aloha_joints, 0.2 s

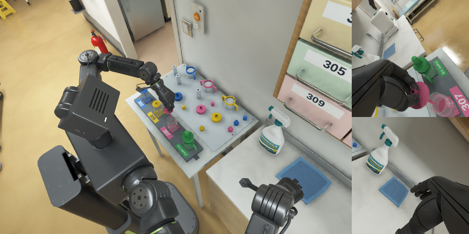R joints -64 76 91 125 87 -81 21, 376 -426 314, 0 0 -100, 100 0 0, 81, tips 13 -10 103, 18 89 104, 3 90 105, -11 90 102, -24 88 86. L joints 95 73 -98 133 105 -53 -26, 363 159 197, 0 0 -100, -16 99 0, 4, tips 12 -30 104, 20 -48 105, 5 -45 104, -8 -36 47, -18 -35 43. Torso joints 768. Base. Camera 101 -452 1009, 26 54 -80, 79 -60 -15
[1.666, 1.271, -1.706, 2.322, 1.827, -0.924, -0.452, 0.05, 0.012, -0.030, 0.104, 0.020, -0.048, 0.105, 0.005, -0.045, 0.104, -0.008, -0.036, 0.047, -0.018, -0.035, 0.043, -1.115, 1.319, 1.592, 2.187, 1.516, -1.411, 0.369, 1.00, 0.013, -0.010, 0.103, 0.018, 0.089, 0.104, 0.003, 0.090, 0.105, -0.011, 0.090, 0.102, -0.024, 0.088, 0.086, 0.768, 0.000, 0.000, 0.000]

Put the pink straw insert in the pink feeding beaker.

[1.611, 1.265, -1.738, 2.314, 1.767, -0.873, -0.467, 0.00, 0.014, -0.040, 0.101, 0.019, -0.042, 0.103, 0.005, -0.043, 0.103, -0.008, -0.036, 0.047, -0.018, -0.035, 0.043, -1.115, 1.320, 1.592, 2.186, 1.515, -1.411, 0.369, 1.00, 0.013, -0.010, 0.103, 0.018, 0.089, 0.104, 0.003, 0.090, 0.105, -0.011, 0.090, 0.102, -0.024, 0.088, 0.086, 0.768, 0.000, 0.000, 0.000]
